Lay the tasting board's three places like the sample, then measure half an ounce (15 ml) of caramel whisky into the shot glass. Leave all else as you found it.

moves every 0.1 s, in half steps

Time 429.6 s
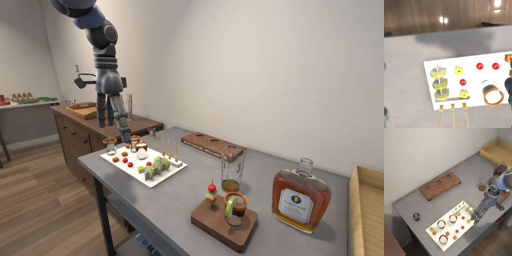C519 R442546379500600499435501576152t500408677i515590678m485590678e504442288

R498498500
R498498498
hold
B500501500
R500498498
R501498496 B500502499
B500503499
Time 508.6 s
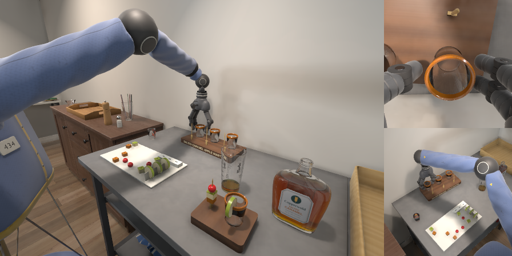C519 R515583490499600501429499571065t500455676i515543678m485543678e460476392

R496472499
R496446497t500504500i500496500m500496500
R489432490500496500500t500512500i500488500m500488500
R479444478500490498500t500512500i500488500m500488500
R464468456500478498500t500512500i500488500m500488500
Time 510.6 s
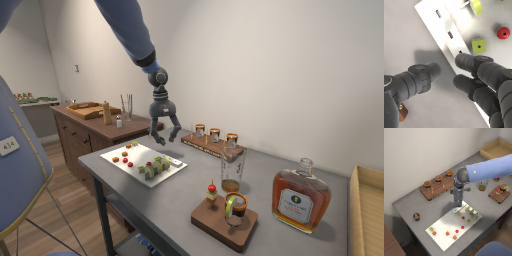C519 R474575425508599506406510468015t500480677i515518678m485518678e455440323

R469498412499462496500e486488413
R469500412499462496500e484492410
R469498412499462496500e489502405
R472498410498462498500e507528392
R472498410498462498500e508534388
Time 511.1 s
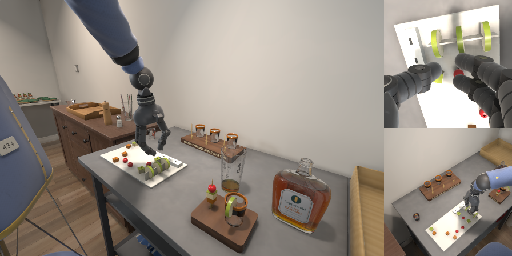C519 R466575401509599509423513437015t500480677i515518678m485518678e452439297

R473502415498464498500
R476498433499470496500e497528417
R481498454498480498500e511540433
R489498478498490500500e514532462
R497500493e508514487
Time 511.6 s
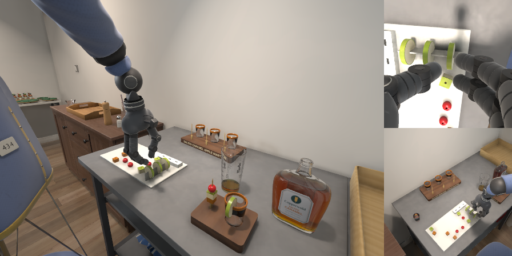C519 R462575388509599511437515423015t500480677i515518678m485518678e452447277

hold
hold
hold
hold
R500520502500502500500
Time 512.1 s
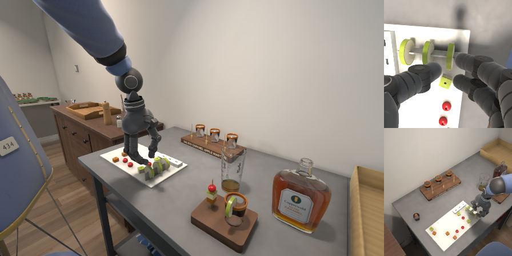C519 R462576388509599511437514424015t500480677i515518678m485518678e452447278

R499540504500504500500
R501546504500504500500
R500536502
R498526500e513514506
R496520499
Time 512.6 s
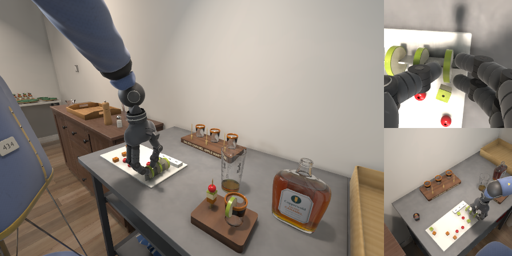C519 R462586388509599510436514425015t500480677i515518678m485518678e458452281

R496510501
hold
R498500502
Rt500504500i500496500m500496500
Rt500505500i500495500m500495500
Ri500495500m500495500
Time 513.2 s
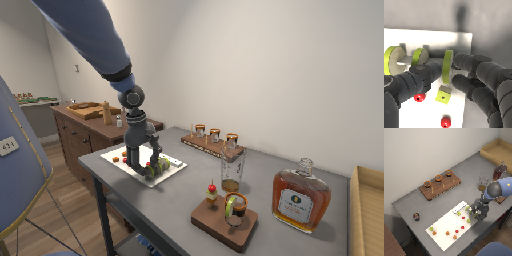C519 R462587388509599511436514425011t500482677i515515678m485515678e459452282

Rt500505500i500495500m500494500
Rt500506500i500495500m500495500
Rt500501500i500494500m500494500
Rt500503499i500498499m500498499
Rt500506497i500497498m500496498
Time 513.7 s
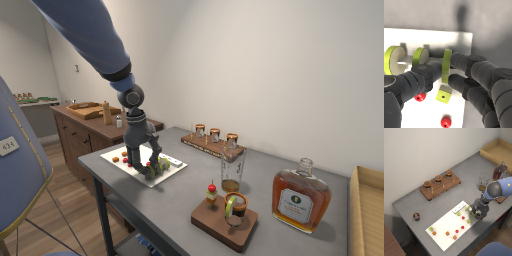C519 R462586388509599511436515425006t500483678i515511679m485510679e459452281

Rt500508497i500497498
Rt500508497m500496498
Rt500508497i500495498
Rm500495498
hold
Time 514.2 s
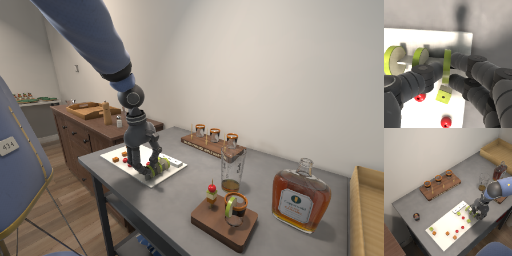C519 R462587388509599511436515425004t500484677i515511678m485510678e459452281

R498498500
R498480500
R498460502
R500446502
R505446505e476478486
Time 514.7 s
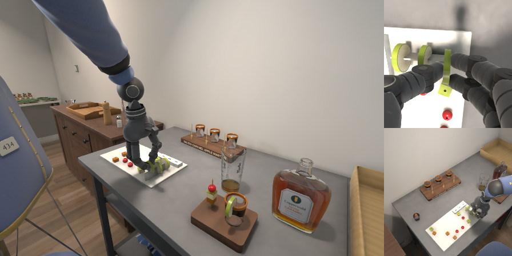C519 R462580388509599511436514425004t500484677i515511678m485510678e456450279

R528452513e484482499
R551460524498502502500e498490514
R574470534e509500530
R587478538496502501500e518502541
R595480539496502501500e521504548
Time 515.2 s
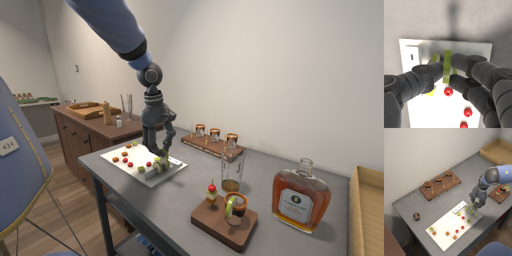C519 R478571394508599509435512425004t500485677i515511678m485511678e455447285

R595480541498502502500e520504552
R595480541498502502500e520504554
R595480541498502500500e521504560
R594484543498502500500e533522558
R594484545498502500500e542536557
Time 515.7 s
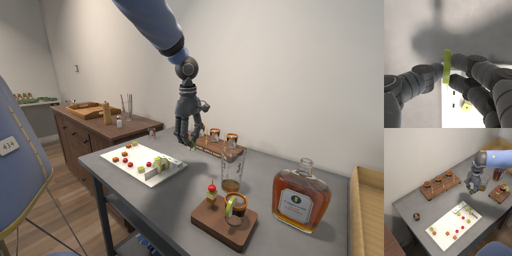C519 R503567405505600507433508426004t500485677i515511678m485511678e461448300

R594488547498502500500
R591490549496502499500
R591490553496502499500
R589492555498504500500
R588496557498504500500
